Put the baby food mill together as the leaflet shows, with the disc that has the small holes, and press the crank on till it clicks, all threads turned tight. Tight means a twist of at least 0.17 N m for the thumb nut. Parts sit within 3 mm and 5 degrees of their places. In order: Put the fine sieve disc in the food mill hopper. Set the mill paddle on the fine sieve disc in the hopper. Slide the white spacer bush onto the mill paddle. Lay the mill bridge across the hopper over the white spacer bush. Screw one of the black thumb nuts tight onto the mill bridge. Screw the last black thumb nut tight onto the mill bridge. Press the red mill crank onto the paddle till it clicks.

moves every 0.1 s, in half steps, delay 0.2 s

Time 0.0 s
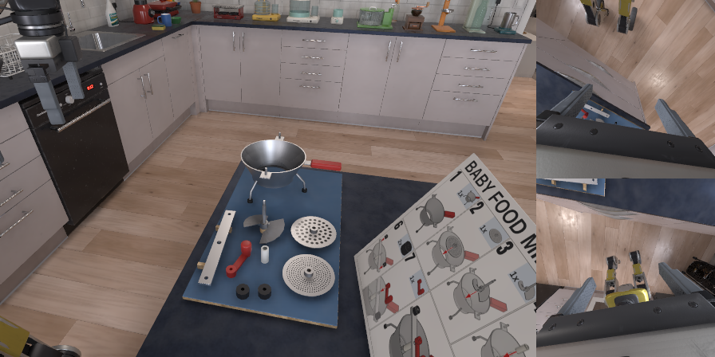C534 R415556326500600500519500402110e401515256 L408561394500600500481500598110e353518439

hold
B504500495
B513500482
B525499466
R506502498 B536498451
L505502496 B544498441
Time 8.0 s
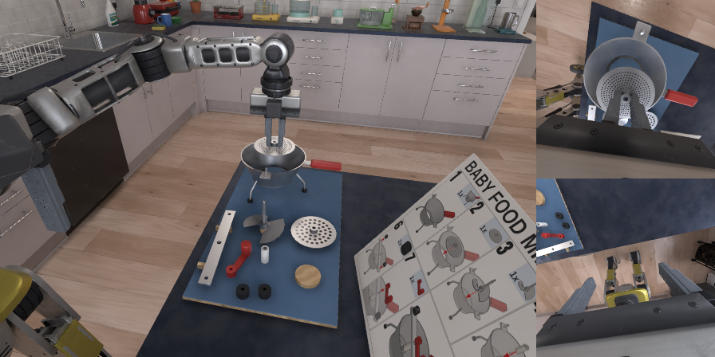C534 R446556296500600500483500402110e409515236 L504597429500600499599500487017e433550441

L500504500
hold
hold
hold
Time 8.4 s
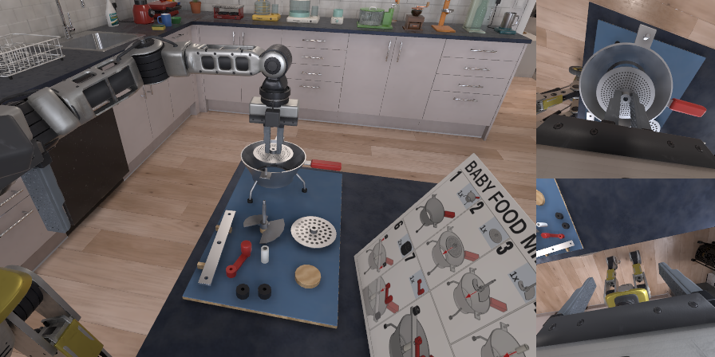C534 R446556296500600500483500402110e409515236 L503602430500600500599500487017e432551442

hold
L500516500
L500534500
L501540502
L501538502
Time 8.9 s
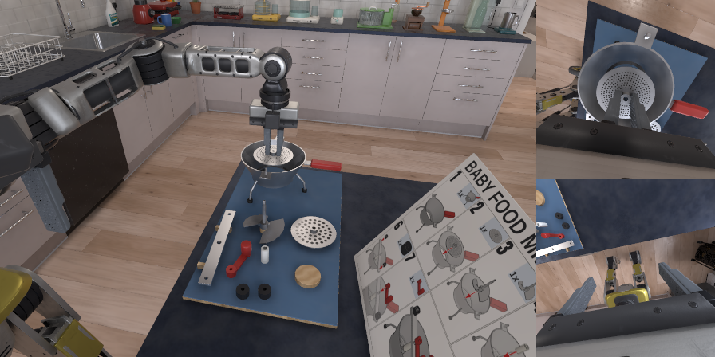C534 R446556296500600500483500402110e409515236 L503604430500600500599500487017e432552442

L500538500
L500538500
L500530500
L500520500
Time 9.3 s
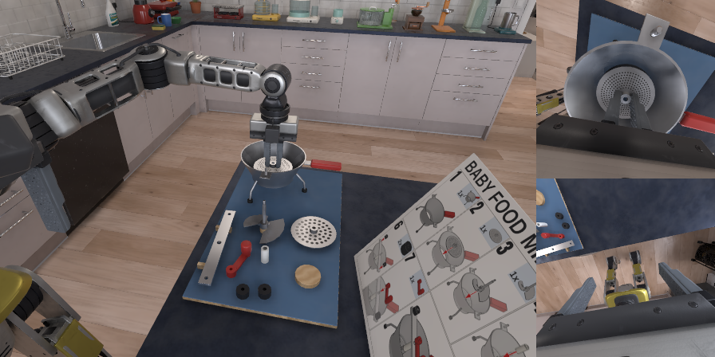C534 R446556296500600500483500402110e409515236 L503613430500600500599500487017e432555443

L500516500
L500514500
L500510500
hold
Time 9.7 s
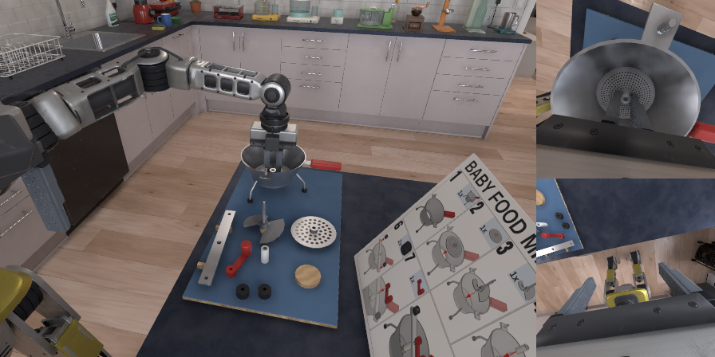C534 R446556296500600500483500402110e409515236 L503617430500600500599500487017e433556443

hold
L499500498500500500513
hold
L500500500
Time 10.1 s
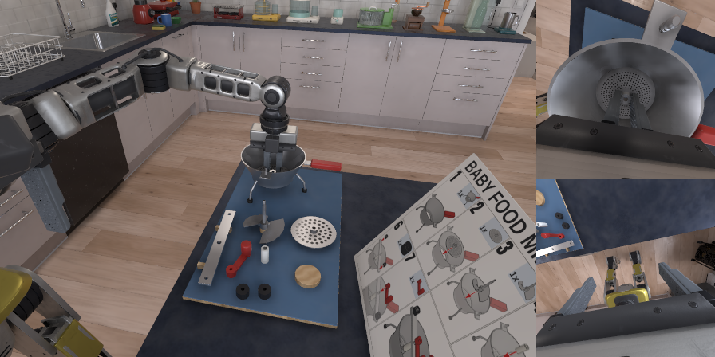C534 R446556296500600500483500402110e409515236 L503619430500600500599500487020e433557443

hold
L500490500
L500470500
L500448494e499478496
L498434484
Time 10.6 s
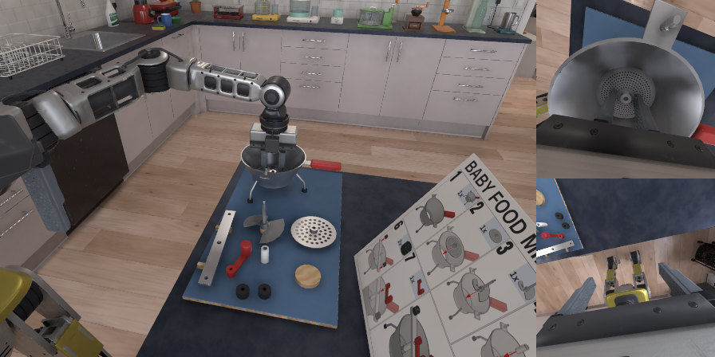C534 R446556296500600500483500402110e409515236 L503618430500600500599500487030e432557443

L497428466
L493432446
L490442428
L489456416
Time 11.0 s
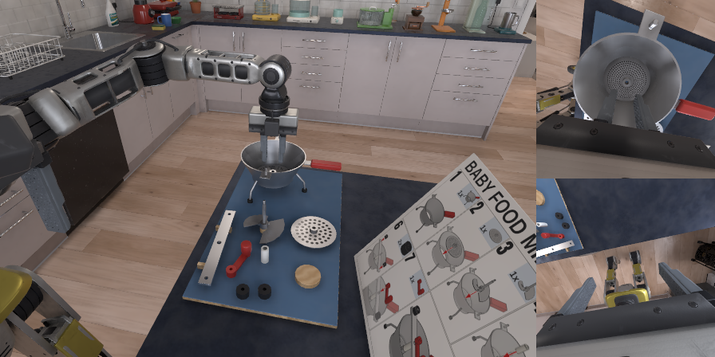C534 R446556296500600500483500402110e409515236 L503605426500600500599500487030e432552442

L489472410e516472477
L489486408
L487504408
L488526412
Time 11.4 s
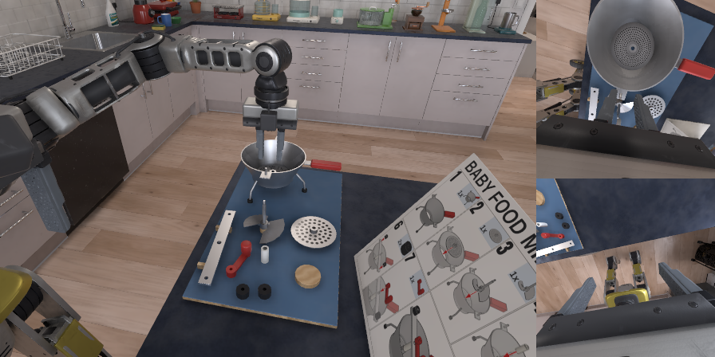C534 R446556296500600500483500402110e409515236 L501595411500600500599500487030e435547438

L491542432
L495550460
L497540482
L498522494
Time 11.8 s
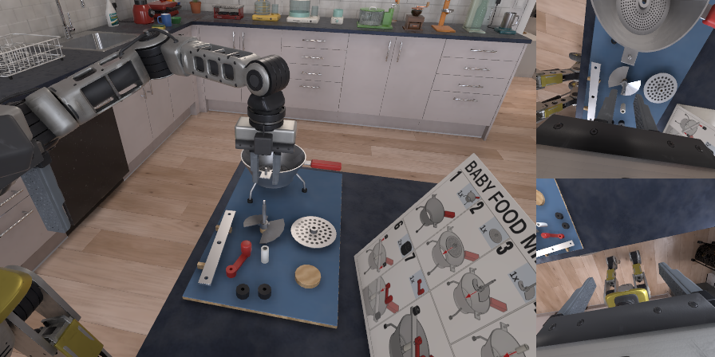C534 R446556296500600500483500402110e409515236 L499598392500600500599500487030e440545433

L499510498e501496498
hold
hold
hold
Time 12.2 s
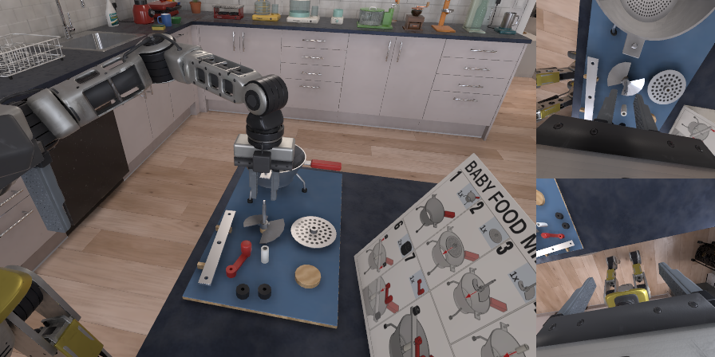C534 R446556296500600500483500402110e409515236 L498605388500600500599500487030e442547433

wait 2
L500514500
L500530500
L499538502
L501536502
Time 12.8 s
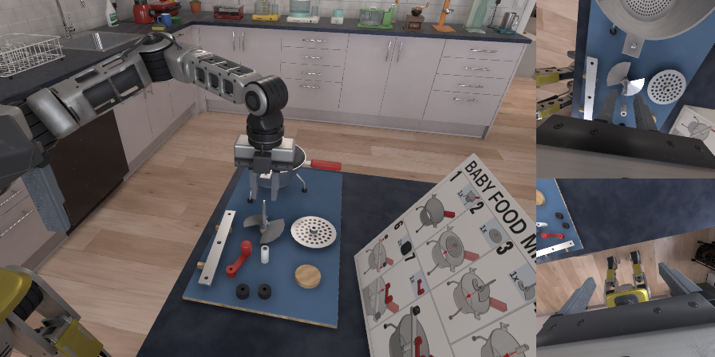C534 R446556296500600500483500402110e409515236 L498606388500600500599500487030e442547433

L500534500
L499528498
L500522500
L500514500
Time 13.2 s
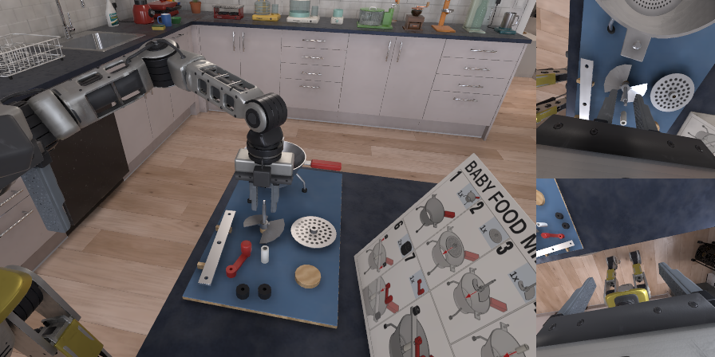C534 R446556296500600500483500402110e409515236 L498614388500600500599500487030e442550433

L500508500
hold
hold
hold
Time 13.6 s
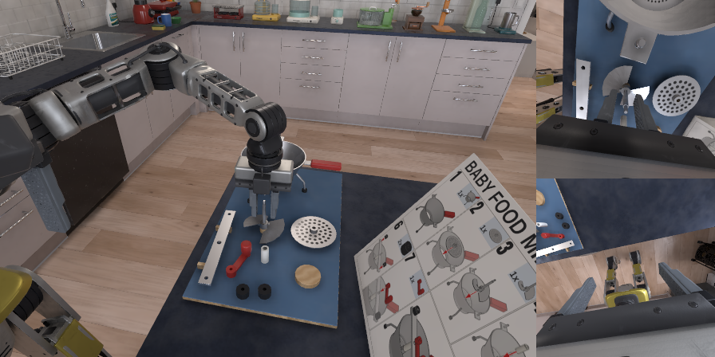C534 R446556296500600500483500402110e409515236 L498618388500600500599500487030e443551433

L500500500500500500470
hold
hold
hold
L500490500
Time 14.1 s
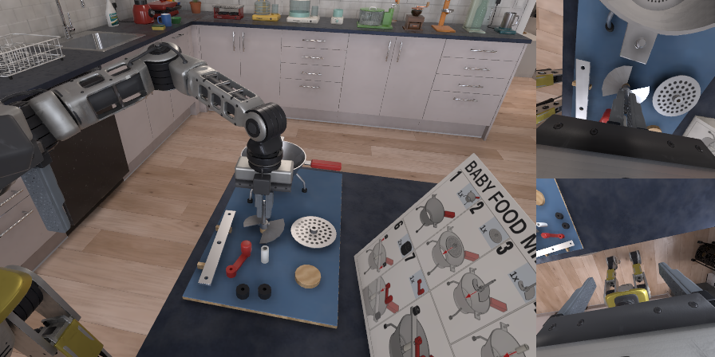C534 R446556296500600500483500402110e409515236 L498618388500600500599500487007e443551433

L500474500
L500456500e494480500
L500442500e493474498
L500428500
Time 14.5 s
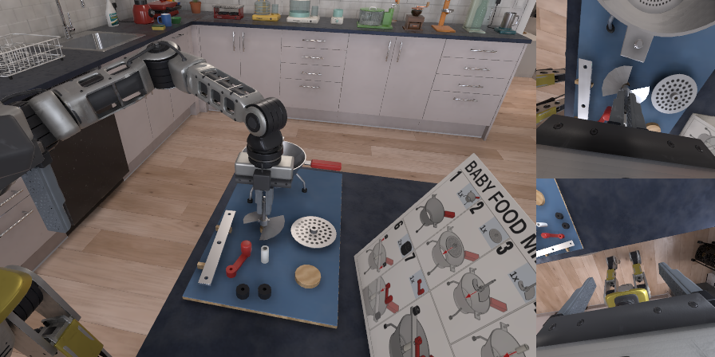C534 R446556296500600500483500402110e409515236 L498615388500600500599500487007e442550433

L500414500
L501408510
L504410530
L507426556e483480507
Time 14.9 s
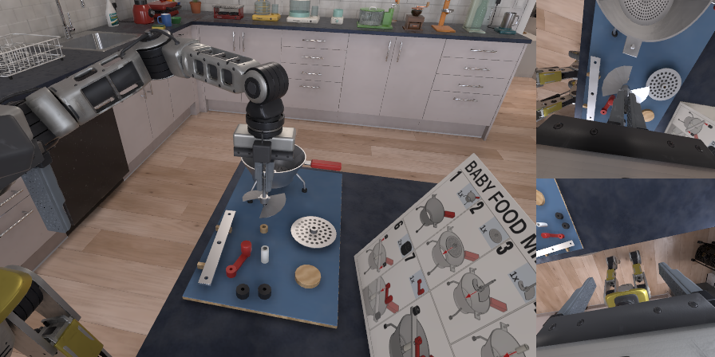C534 R446556296500600500483500402110e409515236 L498597388500600500599500487007e441545432

L512452580e478490517
L512476596e479504522
L514494602e481510522
L513512600
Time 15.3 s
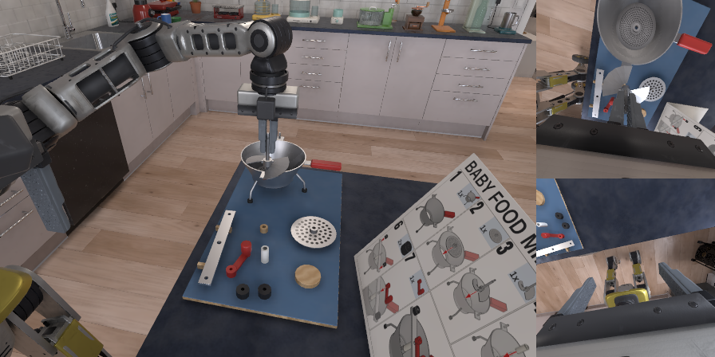C534 R446556296500600500483500402110e409515236 L500583402500600499599500487007e437541434

L513526598
L510538582
L508544558
L505536532
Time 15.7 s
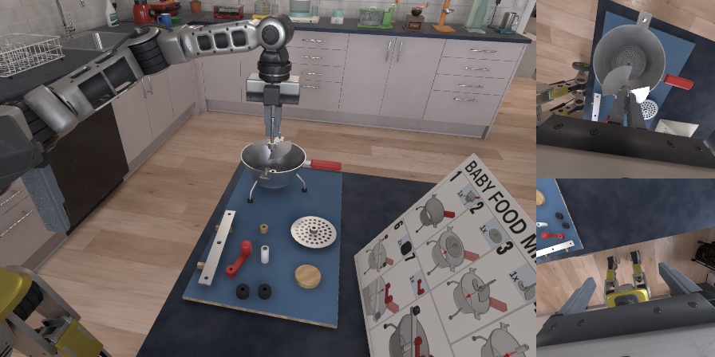C534 R446556296500600500483500402110e409515236 L502587424500600499599500487007e434545439

L504520513
L501508504
hold
hold
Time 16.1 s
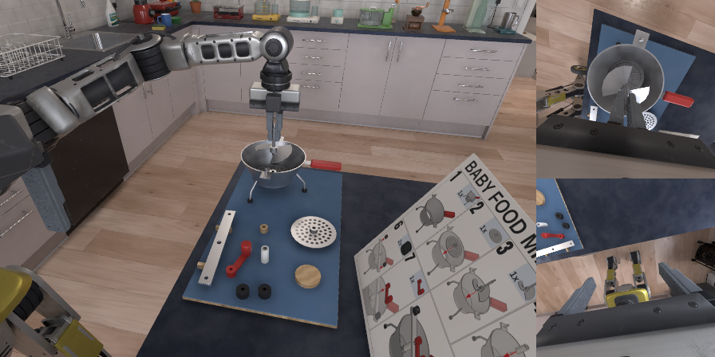C534 R446556296500600500483500402110e409515236 L503593430500600500599500487007e433549441

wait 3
L500520500
L501542502500502500500
L499552502
L500548500e497510505
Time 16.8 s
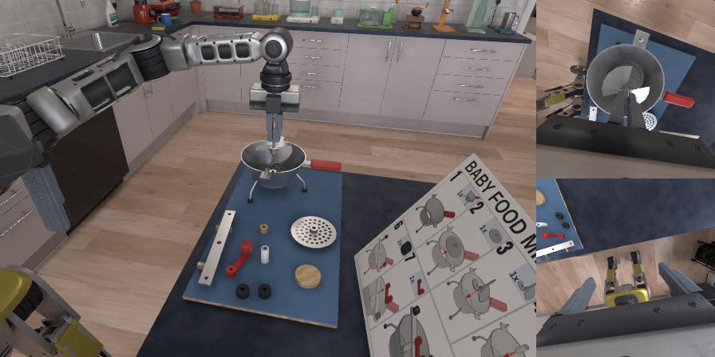C534 R446556296500600500483500402110e409515236 L503594430500600500599500487007e433549441

L500536500
L500520500
L500510500
hold
